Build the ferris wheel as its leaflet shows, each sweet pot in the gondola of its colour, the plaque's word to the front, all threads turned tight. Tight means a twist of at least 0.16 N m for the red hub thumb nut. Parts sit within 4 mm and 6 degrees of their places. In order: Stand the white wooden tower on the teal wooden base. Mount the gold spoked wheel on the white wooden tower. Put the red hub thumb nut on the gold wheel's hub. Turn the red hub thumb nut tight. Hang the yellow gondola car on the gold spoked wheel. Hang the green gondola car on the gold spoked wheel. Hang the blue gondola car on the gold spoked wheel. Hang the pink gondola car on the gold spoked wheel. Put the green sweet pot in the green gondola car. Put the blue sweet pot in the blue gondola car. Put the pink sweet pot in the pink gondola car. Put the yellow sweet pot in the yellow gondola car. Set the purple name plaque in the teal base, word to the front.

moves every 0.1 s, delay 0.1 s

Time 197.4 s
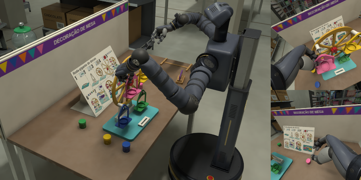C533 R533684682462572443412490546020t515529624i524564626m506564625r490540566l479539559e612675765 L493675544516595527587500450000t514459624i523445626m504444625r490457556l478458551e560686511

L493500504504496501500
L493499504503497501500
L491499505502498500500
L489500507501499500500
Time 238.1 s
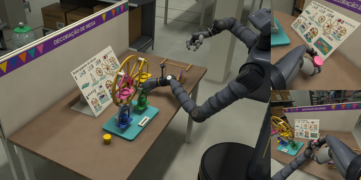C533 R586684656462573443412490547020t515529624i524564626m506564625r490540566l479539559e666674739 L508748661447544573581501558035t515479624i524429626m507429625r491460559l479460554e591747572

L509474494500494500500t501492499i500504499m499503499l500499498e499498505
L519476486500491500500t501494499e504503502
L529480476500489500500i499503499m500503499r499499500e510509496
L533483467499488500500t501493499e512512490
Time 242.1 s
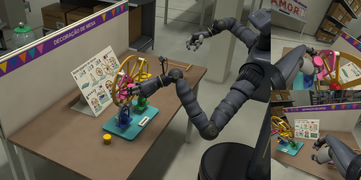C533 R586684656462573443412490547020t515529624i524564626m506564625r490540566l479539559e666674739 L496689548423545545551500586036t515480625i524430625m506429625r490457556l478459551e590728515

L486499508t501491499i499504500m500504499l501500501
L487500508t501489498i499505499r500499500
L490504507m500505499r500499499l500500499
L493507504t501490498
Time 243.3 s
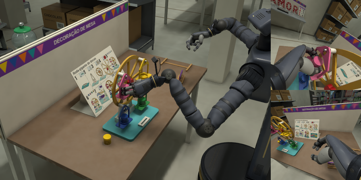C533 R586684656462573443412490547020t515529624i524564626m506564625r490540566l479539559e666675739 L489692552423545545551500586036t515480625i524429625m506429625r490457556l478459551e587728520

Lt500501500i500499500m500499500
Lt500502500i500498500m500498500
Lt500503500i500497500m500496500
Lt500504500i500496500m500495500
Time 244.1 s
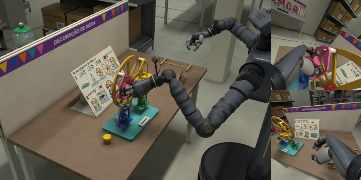C533 R586684656462573443412490547020t515529624i524564626m506564625r490540566l479539559e666675739 L489692552423545545551500586047t515485625i524424626m506422625r490459559l478459554e587728520

Lt500502499i500496499r500500502l500500503
Li500495499r500500502l500500502
Li500497500r500500502
Li500500501r500500502
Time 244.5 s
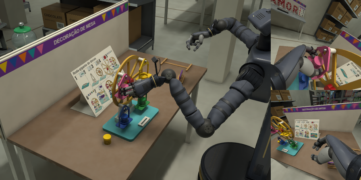C533 R586684656462573443412490547020t515529624i524564626m506564625r490540566l479539559e666675739 L489692552423545545551500586050t515486624i524420625m506421625r490459563l478461558e587728520

Lt500500501r500500502l501500501
Lr500500502
L501499499r500500502
L503499498
L506498497
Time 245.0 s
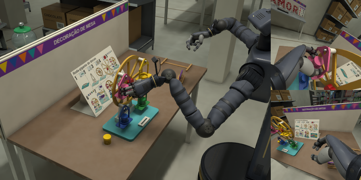C533 R586684656462573443412490547020t515529624i524564626m506564625r490540566l479539559e666675739 L489692552423545545551500586050t515486625i524420626m506421625r490460565l479461559e587728520

L511497494
L516495490e509499488
L519495489e511499486
L519495488
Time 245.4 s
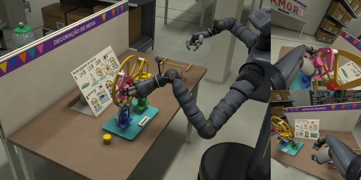C533 R586684656462573443412490547020t515529624i524564626m506564625r490540566l479539559e666674739 L493691549423545545551500586050t515486625i524420626m506421625r490460566l479461559e589728517

L519497487500501500500
L516503486500504501500
L505519484500508502500
L492534481500512503500
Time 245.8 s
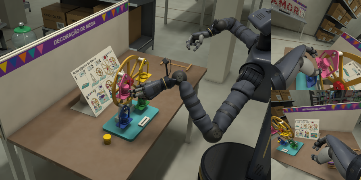C533 R586684656462572443412490547020t515529624i524564626m506564625r490540566l479539559e666674739 L501690544424544547553500585050t515486625i524420626m506421625r490460566l479461559e596730512

L482544478500513502500
L479546476499513502500e525510492
L478546475499511501500
L477545474500510500500
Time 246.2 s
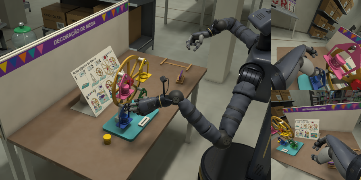C533 R586684656462573443412490547020t515529624i524564626m506564625r490540566l479539559e666674739 L496707535433542561568503573050t515486625i524420626m506421625r490460566l479461559e607738510

L476545475499508499500
L475545476498507498500
L474546479498506497500
L473544482498504497500
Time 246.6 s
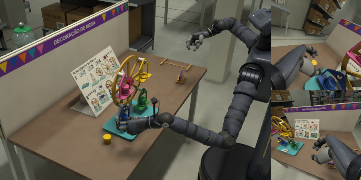C533 R586684656462573443412490547020t515529624i524564626m506564625r490540566l479539559e666674739 L486727525442544569577503564050t515486625i524420626m506421625r490460566l479461559e609735506

L475539487498503497500
L478533492498502497500
L484524498498501498500
L489516502498501498500
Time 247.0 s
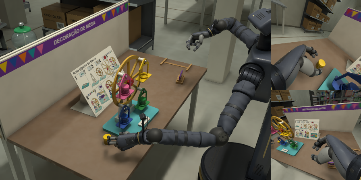C533 R586684656462573443412490547020t515529624i524564626m506564625r490540566l479539559e666674739 L476744518448548571581501559050t515486625i524420626m506421625r490460566l479461559e600732510

L493509503
L496505503
hold
L499500501
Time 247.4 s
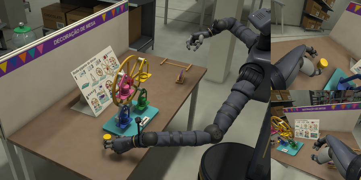C533 R586684656462573443412490547020t515529624i524564626m506564625r490540566l479539559e666674739 L472749519449550570581500558050t515486625i524420626m506421625r490460566l479461559e596731513

hold
hold
L498502502t500501499i500499499m501498500
L496504505
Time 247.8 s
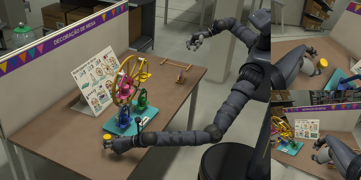C533 R586684656462573443412490547020t515529624i524564626m506564625r490540566l479539559e666674739 L472749520449550570581500559050t515486625i524420626m506421625r490460566l479461559e595731514

L494506509t500501500i500499500
L492508511m500499500
L490509512
L491509512
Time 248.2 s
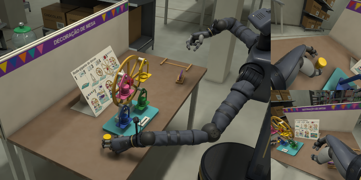C533 R586684656462573443412490547020t515529624i524564626m506564625r490540566l479539559e666674739 L470751523449550570581500558053t515487624i524419625m507419625r490460566l479461559e593732517

L493507510
L495505507
L497503504
L498501502
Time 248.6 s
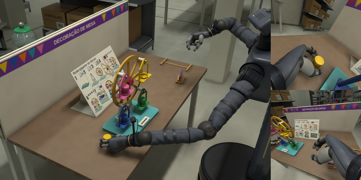C533 R586684656462573443412490547020t515529624i524564626m506564625r490540566l479539559e666674739 L466755527449550570581500558053t515487625i524419626m507419625r490460566l479461559e590732521

hold
hold
hold
Lt500495500i500505500m500508500
Lm500510500
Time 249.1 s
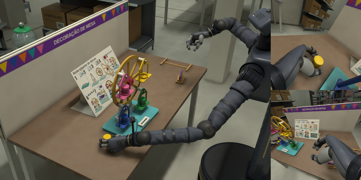C533 R586684656462573443412490547020t515529624i524564626m506564625r490540566l479539559e666674739 L466755528449550570581500559053t515487625i524419626m507419625r490460566l479461559e589732522

Lt500495500i500505500m500505500
Lt500495500i500506500m500504500
Lt500496500
Lt500499500i500501500m500501500
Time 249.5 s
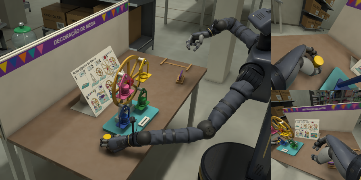C533 R586684656462573443412490547020t515529624i524564626m506564625r490540566l479539559e666674739 L466755528449550570581500559039t515481625i524427626m506427625r490460566l479461559e589732522

Lt501494499i500503499m500503499r500500499
Lt501487497i499505498m500506498r500500497l500500497
Lt501484496i499508498m500508497
Li499507499r500500497l501500497
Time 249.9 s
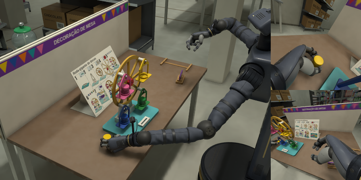C533 R586684656462573443412490547020t515529624i524564626m506564625r490540566l479539559e666674739 L466755528449550570581500559036t515479624i524428625m507428625r490460564l479461558e589732522

Lt501485497i499508499m499509498r500500497l501499498
Lm499508498l501499498
L501494501r500500497l500500498
L501485501l500500498
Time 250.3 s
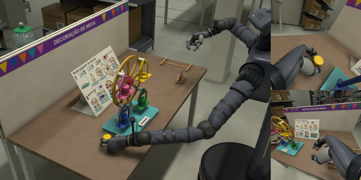C533 R586684656462573443412490547020t515529624i524564626m506564625r490540566l479539559e666674739 L466755528449550570581500559035t515479624i523429625m506429625r490460561l479460555e589732522

L500478500t501485497i500507499m500507498r500499497l500500498
L500476500
L503475499500500502500t500486498i500506499r500499498l500499498
L509475496500499505500t500487498r500499498
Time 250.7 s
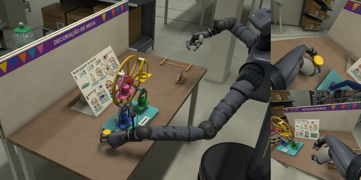C533 R586684656462573443412490547020t515529624i524564626m506564625r490540566l479539559e666674739 L466746528449550570581501559035t515479624i524429625m506429625r490459558l479460553e590730519

L520477495501498509500t500488498m500506499
L534480495501496514500t501489498i499505499m500505499r499499499l500499499
L544483503501495515500t501491498i499504499r499499499
L548484513500494514500t501492499i499503500m500504499
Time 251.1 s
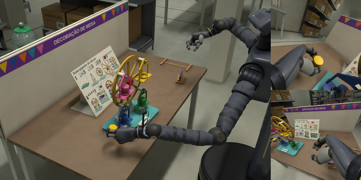C533 R586684656462573443412490547020t515529624i524564626m506564625r490540566l479539559e666674739 L476737526439541567577513563035t514479624i524429625m506429625r490458556l478458551e600735512

L546482523500493511500t501493499r500499500
L543481530500493506500t501492499l500500501
L539480533500493503500
L535478535501493500500t501493499i500503499r500500501
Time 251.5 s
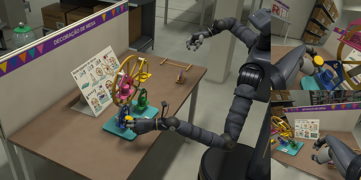C533 R586684656462573443412490547020t515529624i524564626m506564625r490540566l479539559e666674739 L493729534428533561569522569036t515480624i523429626m506429625r490457556l478458551e618752522

L532475538501493498500t500494499m500503499l501501501
L530473540501494496500i500502499r500501502
R500500500 L528472540501495495500l501501501
L527470539502495494500t501491499i500504500m500504499
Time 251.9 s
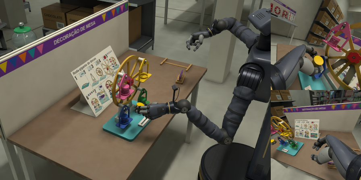C533 R586684656462573443412490547020t515529624i524564626m506564625r490540566l479539559e666674739 L509718551422535553561520577036t514480624i524429625m507429625r490458558l478459552e621761542

L526469540502496493500t501489498i500505499m500506498r500499499l500500499e475496532
L524467540502496492500t501488498r500499498l500499499e467490523
L523466539502496492500t501489498e458483516
L521465537502496492500t501490498i499504499m499505499l500499499e453477520
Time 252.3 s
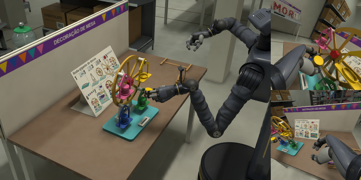C533 R586684656462573443412490547020t515529624i524564626m506564625r490540566l479539559e666674739 L520704567422541548556511582035t515479624i524429625m507429625r490457557l478459552e612760555

L518467535502496492500e453473528
L513470531502497493500
L507477525501498494500t501489498
L501484519501499495500i500505499m500506498r500500499
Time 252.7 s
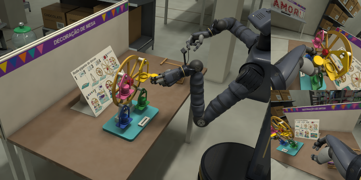C533 R586684656462573443412490547020t515529624i524564626m506564625r490540566l479539559e666674739 L527692581424547544552503586035t515479624i524429625m506429625r490457556l478458551e593750566

L498490512t501488498
L497495507
L497499504500500499500
hold
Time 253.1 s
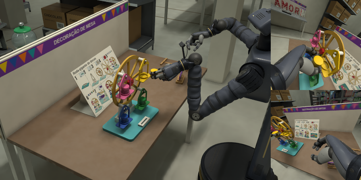C533 R586684656462573443412490547020t515529624i524564626m506564625r490540566l479539559e666674739 L526688585425549544551501586035t515479624i524429625m506429625r490457556l478458551e587744572

hold
hold
L495501503499500498500
L489502506499500497500
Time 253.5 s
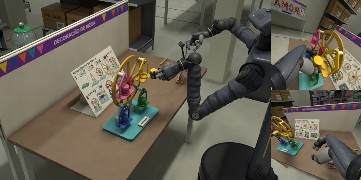C533 R586684656462573443412490547020t515529624i524564626m506564625r490540566l479539559e666674739 L526688586425550544551500586035t515479624i524429625m506429625r490457556l478458551e587743572

L486502508499500497500
L486500509
L486499508
L486499508
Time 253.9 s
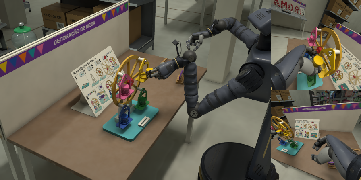C533 R586684656462573443412490547020t515529624i524564626m506564625r490540566l479539559e666674739 L520689589427553543551500586035t515479624i524429625m506429625r490457556l478458551e585741574

L486500508e496496500
L487500508
L490503506
L494507504
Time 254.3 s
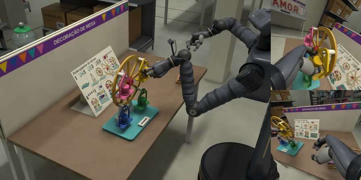C533 R586684656462573443412490547020t515529624i524564626m506564625r490540566l479539559e666674739 L514689593427553543551500586035t515479624i524429625m506429625r490457556l478458551e584740575

L497508502
L499506500
L500503500
hold
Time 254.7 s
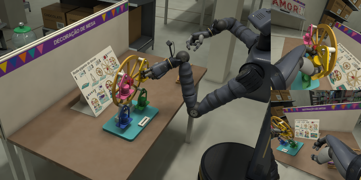C533 R586684656462573443412490547020t515529624i524564626m506564625r490540566l479539559e666674739 L513692593427553543551500586035t515479624i524429625m506429625r490457556l478458551e585741575

hold
hold
R496492503501500500500 Lt500494499i499502499m500503499
R491483505502500500500 Lt500499500i500501500m500501500
R486474508503499500500 Lt500502500i500498500m500498500
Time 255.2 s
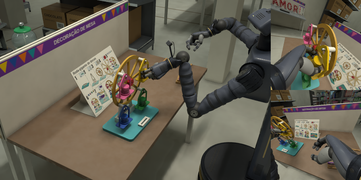C533 R586683656462573443412490547020t515529624i524564626m506564625r490540566l479539559e666674739 L513692594427553543551500586035t515479624i524429625m506429625r490457556l478458551e585741575

R482468509504499499500 L500500499t500503500i500497500m500497500
R481465510504499499500 Lt500504500i500496500m500496500
R481466510504499500500 L501500499t500505500i500495500m500494500r500501502l500501501
R484471508503499500500 L503499498t500503500i500496500r500503503l501502505
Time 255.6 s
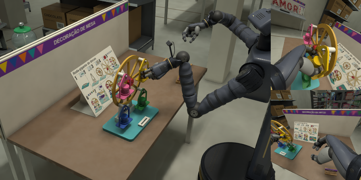C533 R579670660463576447411489545020t515529624i524564626m506564625r490540566l479539559e662668736 L513692593427553543551500586042t514482624i524426625m506426625r490457556l478458551e586742575

R487477506503499500500 L506498497t501501500i500497500r500502506l500501504
R491484505 L511496494t501501500i500497500r500501504l501502506
R494489503 L515495491
R497493502501500500500 L518494489r500500502
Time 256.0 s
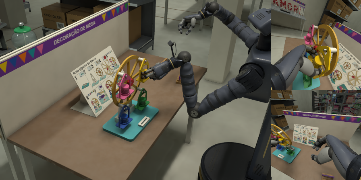C533 R573660663464578449411487543020t515529624i524564626m506564625r490540566l479539559e658663733 L515692592427553543551500586048t515485624i524422625m506421625r490460561l478460556e586742575

R498495501 L518494489r500500502l500500502
L515495491500502500500r500500502
L512496493500504500500r500500502
L510496494500509501500r500500502e500502492
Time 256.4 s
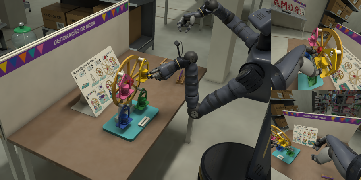C533 R572658664465579450410487543020t515529624i524564626m506564625r490540566l479539559e657662732 L523689588427553544552500586049t515485624i524421625m506421625r490460563l478461559e586742574

L509497495501513502500r500500502e502503490
L511497498501516502500
R500500500 L514497502500518501500
L516497507499519500500e497498493
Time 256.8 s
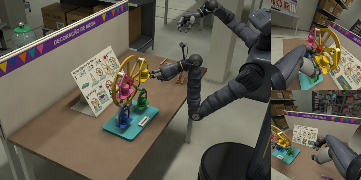C533 R572658664464579450411487543020t515529624i524564626m506564625r490540566l479539559e657662732 L527688586435551557566500575049t515485624i524421625m506421625r490460566l478461559e586743571

L516498513498519499500e495496490
L517499519497519498500e491494473
Re503497501 L518500524496519497500e489490460
L520503529494518496500e489487463
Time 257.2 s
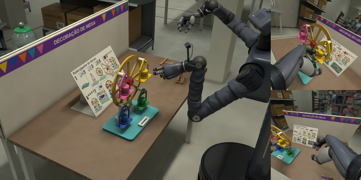C533 R572658664464579450411487543020t515529624i524564626m506564625r490540566l479539559e657662732 L535687592454553571584501554049t515485624i524421625m506421625r490460566l478461559e584742565

L521505534493517496500e489486475
L522507539492517496500e488484482
L523508543491517497500e486480485
L524510545491516497500e484476488
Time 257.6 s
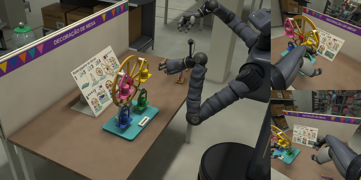C533 R572658664464579450411487543020t515529624i524564626m506564625r490540566l479539559e658661732 L544689605473562574594501533049t515485624i524421625m506421625r490460566l478461559e579736553

L525513545490515497500e483474492
L525515546490513498500e483472498
L524516546490512499500e483471505
L523518547490511500500e483471510
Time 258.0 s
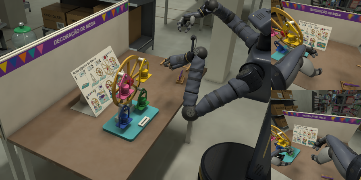C533 R572658664464579450411487543020t515529624i524564626m506564625r490540566l479539559e658661732 L556695626494574567600500509049t515485624i524421625m506421625r490460566l478461559e572725550

L522520547491511500500e485471516
L520521547491510500500e487474521
L519523547492509500500e493484531
L518524547492508501500e499496540
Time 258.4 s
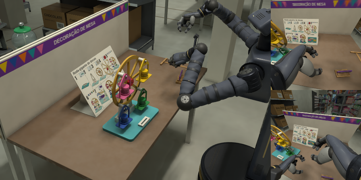C533 R572658664464579450411487543020t515529624i524564626m506564625r490540566l479539559e658661732 L566704645504583555600500493049t515485624i524421625m506421625r490460566l478461559e566712556

L517526547493507501500e503502541
L516528546493507502500
L514529544494506502500
L512530543494506502500
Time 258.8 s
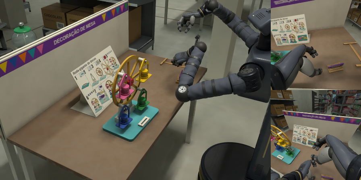C533 R572658664464579450411487543020t515529624i524564626m506564625r490540566l479539559e658661732 L573716665509589544598500482049t515485624i524421625m506421625r490460566l478461559e567712573

L511532541495505502500
L508531534496504502500
L506527526497503501500e508504518
L504520517498502501500
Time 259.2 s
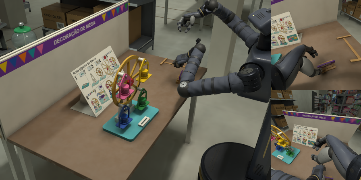C533 R572658664464579450411487543020t515529624i524564626m506564625r490540566l479539559e658661732 L578729682510593536597500474049t515485624i524421625m506421625r490460566l478461559e571715587

L502514510499502501500
L501510505
L501506503
L500503501
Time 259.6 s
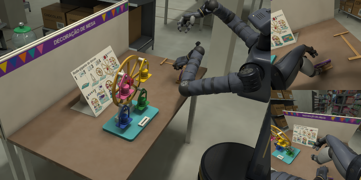C533 R572658664464579450411487543020t515529624i524564626m506564625r490540566l479539559e658661732 L579736687510594533596500471049t515485624i524421625m506421625r490460566l478461559e573716590

hold
hold
hold
L500503501499500500500t500491500i500508500m500508500
L500507503499501500500t500488500i500512500m500512500
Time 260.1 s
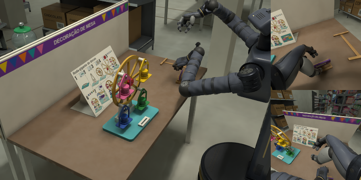C533 R572658664464579450411487543020t515529624i524564626m506564625r490540566l479539559e658661732 L579737687510594533596500471049t515485624i524421625m506421625r490460566l478461559e573716590

L501512505t500488500i500511500m500512500
L501515506t500496499i500502500m500502499
L501517506t501483495i499507498m500508497r500500498l501500498
L501516506t500499500i500501500m500501500r500500501l501500500
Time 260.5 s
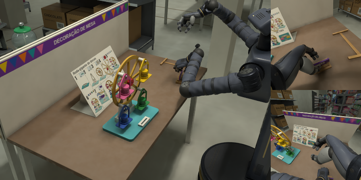C533 R572658664464579450411487543020t515529624i524564626m506564625r490540566l479539559e658661732 L579742689510594532596500471026t515473624i524432625m506433625r490460566l478461559e574718591

L501513505t501487496i499508498m500508498r500500499l500500499
L501509503t499506502i500499501m500499501r500500501l500500501
L501506502t500495499i500502500m500503499r500500499
L501503501t501486496i499506499m500507498r500500497l500499498
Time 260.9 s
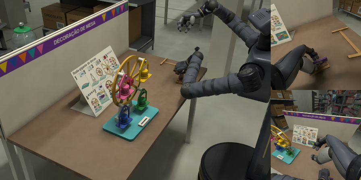C533 R572658664464579450411487543020t515529624i524564626m506564625r490540566l479539559e658661732 L579747691510594532596500471013t516465622i523437624m506437624r490460565l479461559e576721592

Lt500505502i501499501m500498502r500500501l500500501
L500500500
Lt499515503i501495501m500493502r500500502l500500501
Lt499506501m500497500l500500501
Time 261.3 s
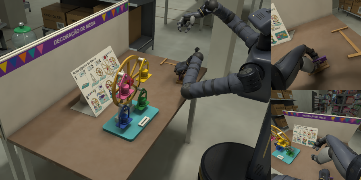C533 R572658664464579450411487543020t515529624i524564626m506564625r490540566l479539559e658661732 L580748691510594532596500471014t516466624i524437625m506437625r490460565l478461559e576721592

Lt500495500i500504500m500505500
Lm500505500
Lm500505500
Lt500495500i500505500m500506500
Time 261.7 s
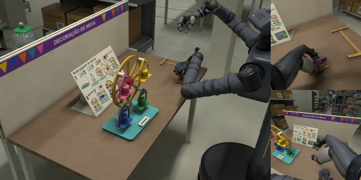C533 R572658664464579450411487543020t515529624i524564626m506564625r490540566l479539559e658661732 L580748691510594532596500471015t515468625i524438625m506438626r490460566l478461560e576721592

Lt500496500i500505500
Lt500496500i500505500m500505500
Lt500495500i500506500m500506500
Lt499500500i500506500m500501500
